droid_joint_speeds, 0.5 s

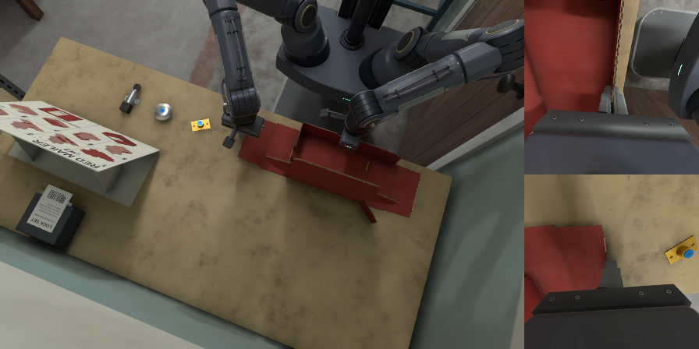R joints 23 33 43 93 -46 75 33, 481 -211 24, 0 -5 -100, 2 -100 5, 0. L joints 1 26 35 106 -35 68 -38, 397 85 35, 1 0 -100, -100 -2 -1, 3. Torso joints 343. Base. Camera 835 -18 1049, -24 -9 -97, -36 93 1

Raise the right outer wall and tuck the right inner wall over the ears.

[-0.07, -0.04, 0.02, -0.08, 0.07, 0.11, 0.00, 0.97, 0.00, 0.00, 0.00, 0.00, 0.00, 0.00, 0.00, 1.00, 0.000, 0.000, 0.000, 0.000]
